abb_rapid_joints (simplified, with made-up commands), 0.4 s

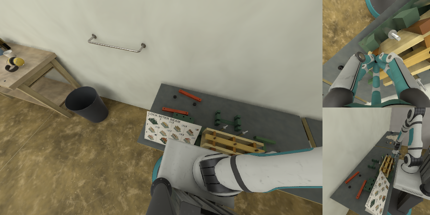R joints 66 26 127 1 27 -66, 225 -371 193, 1 0 -100, 100 -2 1, 8, tips 0 -14 146, 11 -4 144, 7 8 144, -6 9 144, -11 -4 145. Torso joints 820. Base. Camera 3 206 950, 48 14 -86, 29 -96 0
MoveAbsJ [66.2,25.9,127.4,0.6,26.5,-65.7], v10, fine, tool0;
g_MoveTo 8.0;
Set_thumb [0.0,-14.3,146.4];
Set_index [10.9,-4.0,144.3];
Set_middle [6.6,8.5,144.0];
Set_ring [-6.3,9.0,144.1];
Set_little [-10.7,-4.0,144.6];
Set_torso [820.2];
Set_base [0.0,0.0,0.0];

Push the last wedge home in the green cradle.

MoveAbsJ [66.1,27.4,127.3,0.1,25.3,-65.1], v20, fine, tool0;
g_MoveTo 20.1;
Set_index [17.9,-4.9,149.4];
Set_middle [11.6,16.8,149.5];
Set_ring [-11.9,16.1,149.6];
Set_little [-17.9,-5.1,148.9];
Set_torso [819.0];
Set_base [0.0,-0.2,0.0];
